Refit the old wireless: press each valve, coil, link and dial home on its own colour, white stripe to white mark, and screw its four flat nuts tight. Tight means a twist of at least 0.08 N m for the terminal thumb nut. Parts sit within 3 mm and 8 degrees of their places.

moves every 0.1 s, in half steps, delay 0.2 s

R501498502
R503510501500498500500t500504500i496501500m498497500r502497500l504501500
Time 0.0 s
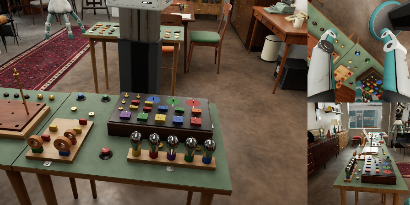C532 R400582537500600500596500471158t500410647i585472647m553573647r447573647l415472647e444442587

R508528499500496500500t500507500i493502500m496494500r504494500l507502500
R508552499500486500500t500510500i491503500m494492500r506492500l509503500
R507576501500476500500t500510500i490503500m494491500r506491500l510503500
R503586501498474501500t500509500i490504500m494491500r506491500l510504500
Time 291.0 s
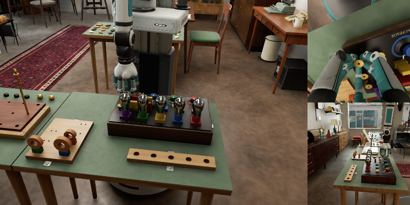C532 R478636487500600500497500400019t500483645i516494646m510514645r490514645l483495646e480472504

R498502501498604501500
R498502501500604500500
R498502501500606500500
R498502501500606500500
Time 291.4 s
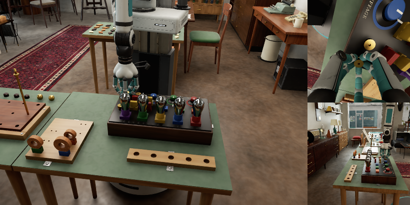C532 R478636487500600500428500431019t500483645i516494646m510514645r490514645l484495645e480472504

R498502501500604500500
R498502501500604500500
R498502501500606500500
R498502501500606500500
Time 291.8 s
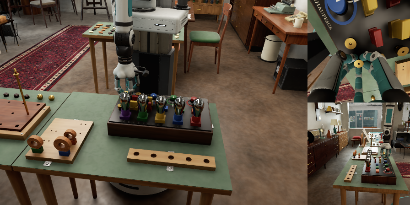C532 R478636487500600500400500501019t500483645i516495646m510514645r490514645l484494645e480472504

R498502501500606500500
R498502501501606502500
R498502501501604502500
R498502501498610501500
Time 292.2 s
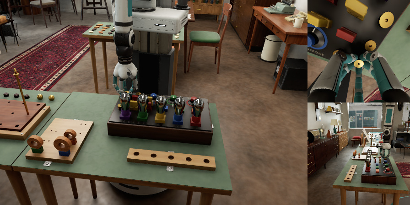C532 R478636487500600500429500570019t500483645i516495646m510514645r490514645l484494646e480473504

R498502501498608501500
R498502501500574500500
R498502501500532500500
hold
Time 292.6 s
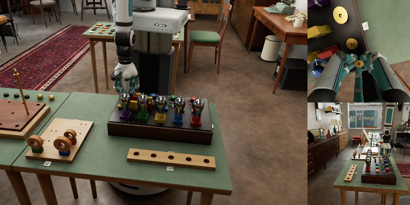C532 R478636487500600500491500600019t500483645i516495646m510514645r490514645l484495645e480473504

hold
R498502501500498500500t500512493i481506488m489484489r510483489l519507488
R498502501500496500500t500506497i491503495m495493495r505492495l509503495
R498502501500496500500t500499500i500500501m500500501r501500500l501500500
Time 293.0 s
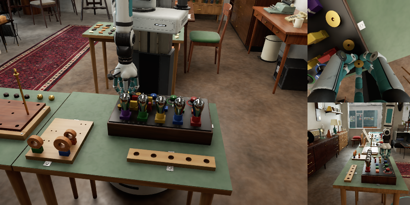C532 R478636487500600500494500600019t500483645i516495646m510514645r490514645l484495645e480473504

R498500501500494500500i501500500m500501500r500501500l499500500
R499498503500490500500t500499500m501500500
R499496503500480500500i501499499m501500499r500500499l500500499
R499496503500458500500t500498499i501499499m501501499r499501499l499500499
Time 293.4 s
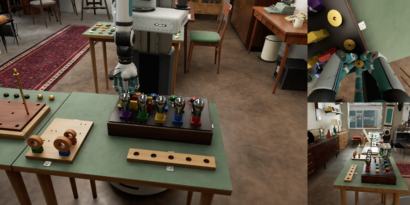C532 R478635487500600500490500599023t500481645i518495646m511516646r488516646l482494646e480472504

R499496503500436500500t500497499i502499499m502502499r499502499l498499499
R499498503499416498500i502499500r499502500
R499498503499404498500t500499500m501501500l498499500
R497498503500394500500t500499501i502499501m501501501r499502501l498499501
